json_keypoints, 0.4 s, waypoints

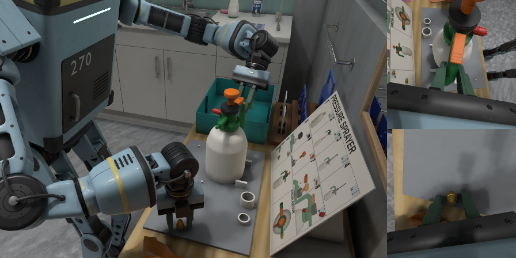R 439 -230 24, 0 1 -100, 87 50 0, 38. L 527 103 208, -17 -63 -76, -97 26 0, 21. Base. Camera 610 -708 651, -23 80 -55, 96 29 1
{"right": {"points": [439.5, -231.6, 143.7, 414.0, -244.5, 23.7, 463.9, -216.0, 23.8]}, "left": {"points": [547.3, 178.2, 299.1, 507.7, 108.2, 207.7, 547.2, 97.8, 207.7]}, "base": [0.0, 0.0, 0.000]}

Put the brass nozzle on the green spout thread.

{"right": {"points": [439.2, -230.5, 143.3, 427.1, -237.0, 23.3, 451.0, -223.3, 23.3]}, "left": {"points": [547.2, 178.0, 299.1, 513.6, 106.5, 207.7, 541.0, 99.2, 207.7]}}
